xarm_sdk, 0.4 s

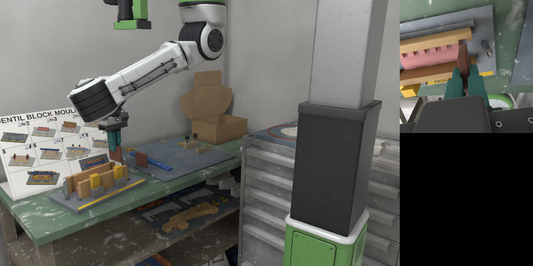R 658 105 146, 0 -1 -100, 3 -100 1, 11. Base. Camera -297 795 515, 60 -75 -27, -78 -62 0
arm.set_servo_cartesian([658.1, 104.9, 145.8, 179.6, 0.0, 1.8])
arm.set_gripper_position(97)
base.move(0.0, 0.0, 0.0)

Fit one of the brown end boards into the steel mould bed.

arm.set_servo_cartesian([657.9, 104.3, 136.6, 179.7, -0.1, 1.8])
arm.set_gripper_position(0)
base.move(0.0, 0.1, 0.0)
